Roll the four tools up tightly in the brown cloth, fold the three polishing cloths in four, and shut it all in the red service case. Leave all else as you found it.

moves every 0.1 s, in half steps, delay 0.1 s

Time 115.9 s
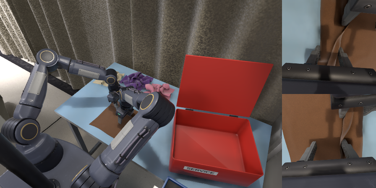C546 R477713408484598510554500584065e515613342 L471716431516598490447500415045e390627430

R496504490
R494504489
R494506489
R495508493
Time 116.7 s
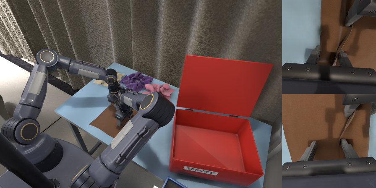C546 R476716405484598510553500585065e515613342 L471716431516598490447500415045e390627430

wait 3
R500494498
R500490498
R500482500
R500476500
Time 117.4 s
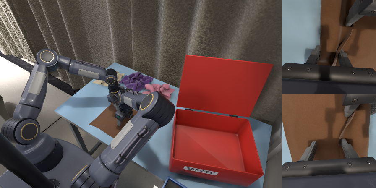C546 R476715405484598510553500585065e515612342 L471716431516598490447500415045e390627430

R500472502
R503472508500500500497
R511478516
R517486527500500500496
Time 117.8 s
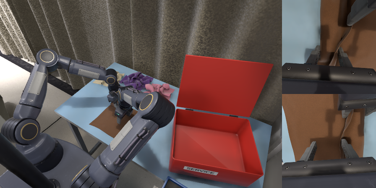C546 R477709407484598510553500585065e515611340 L471716431516598490447500415045e390627430

R525492536
R528496544
R528498544
R525500540
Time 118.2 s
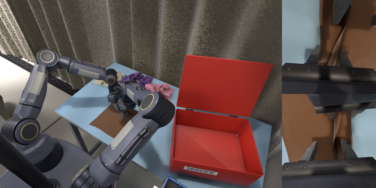C546 R482708415484598510553500585061e515615344 L471716431516598490447500415045e390627430

R520502531
R514506522
R506508511
R503506504
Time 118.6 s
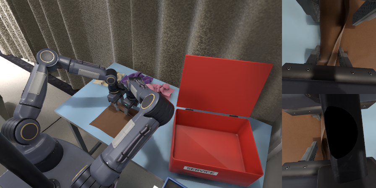C546 R486709421484598510553500585061e516618347 L471716431516598490447500415045e389627430

hold
hold
hold
hold
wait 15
